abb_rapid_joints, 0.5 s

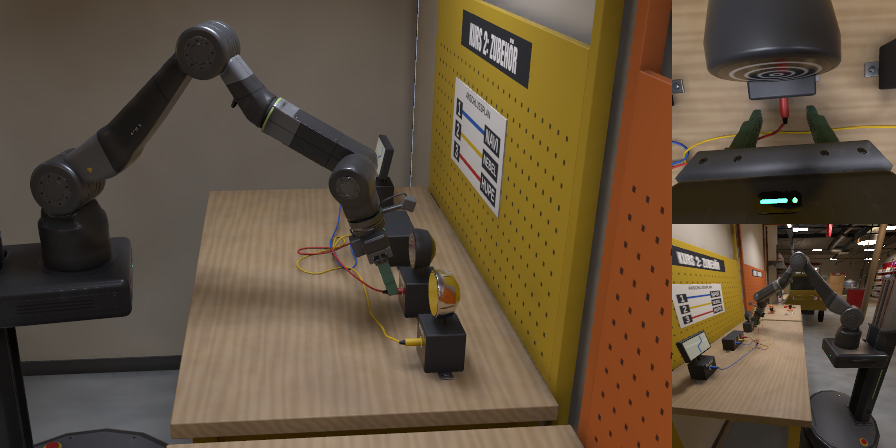R joints 24 55 62 8 44 -22, 674 -322 63, 34 -4 -94, -13 -99 0, 60. Torso joints 475. Base. Camera 252 -1690 744, 21 91 -37, 98 -22 1
MoveAbsJ [24.2,55.0,62.2,8.4,43.8,-22.0], vmax, fine, tool0;
g_MoveTo 59.5;
Set_torso [474.7];
Set_base [0.0,0.0,0.0];

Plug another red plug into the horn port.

MoveAbsJ [26.5,41.2,72.5,8.9,47.6,-24.1], vmax, fine, tool0;
